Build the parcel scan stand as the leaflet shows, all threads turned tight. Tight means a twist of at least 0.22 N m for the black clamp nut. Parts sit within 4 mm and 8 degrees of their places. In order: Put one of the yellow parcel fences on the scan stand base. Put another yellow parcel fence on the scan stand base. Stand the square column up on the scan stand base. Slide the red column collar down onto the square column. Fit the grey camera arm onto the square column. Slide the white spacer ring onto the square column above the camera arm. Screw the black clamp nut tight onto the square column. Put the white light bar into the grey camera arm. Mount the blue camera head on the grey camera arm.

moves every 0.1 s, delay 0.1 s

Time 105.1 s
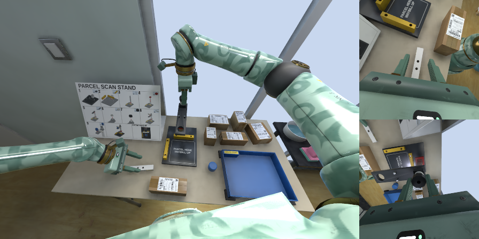C549 R505585352500600498500502600033e569542322 L456633300564577505507500400049e375550260 E488549

R500504499
hold
hold
R500504499500521500500
R500504499500543500500
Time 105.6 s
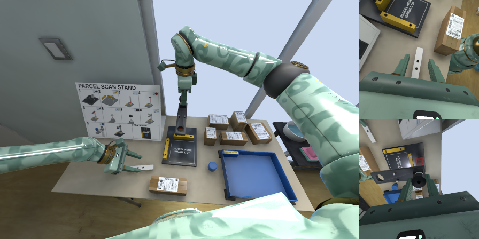C549 R505586352500600499501501600033e569542322 L456633300564577505507500400049e375550260 E488549

R500504499499554499500e498505500
R500503499499555499500e499502500
R500503499500555499500e500501500
R501503499500554499500e500501500
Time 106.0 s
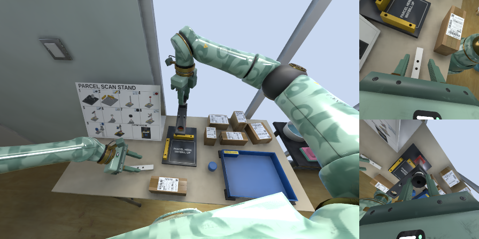C549 R505586352500600498555502583033e569544322 L456633300564577505507500400049e375550260 E488549

R501503500500555499500e500500500
R500503500500555499500
R500502500499555499500e498502500
R500502500499555499500e499499500
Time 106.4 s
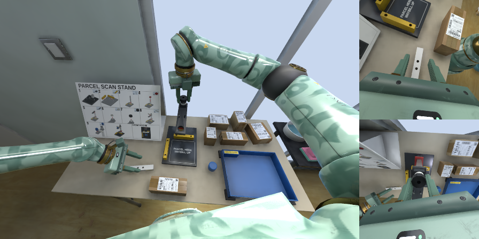C549 R504586352499600499599501511033e569544322 L456633300564577505507500400049e375550260 E488549

R501502500500555499500
R501502499500555498500e499500500
R501502500499555498500e499497500
R501502500499554498500
